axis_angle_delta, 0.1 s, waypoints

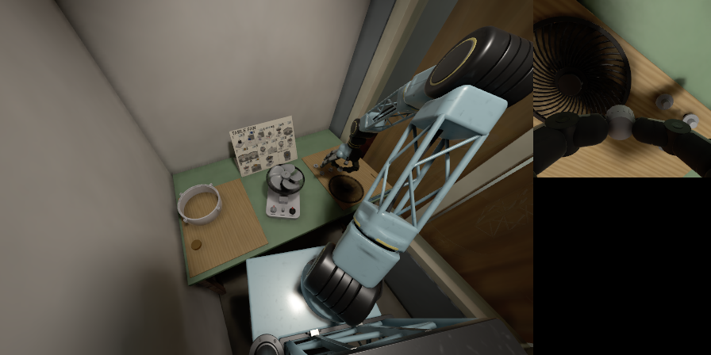R 605 -328 944, 4 2 -100, 64 77 5, 19, tips 0 -24 158, 30 95 176, 0 19 160, -30 95 176. Base. Camera 15 191 1700, 61 -10 -78, -16 -99 0

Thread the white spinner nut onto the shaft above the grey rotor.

position: 0.0 5.9 2.2; rotation: 0.03 0.03 1.00 19.7; gripper: 0.6; thumb: 0.0 0.9 -0.4; index: 0.0 0.0 0.0; middle: 0.0 -1.3 -0.6; ring: 0.0 0.0 0.0
base: 0.0 0.0 0.0
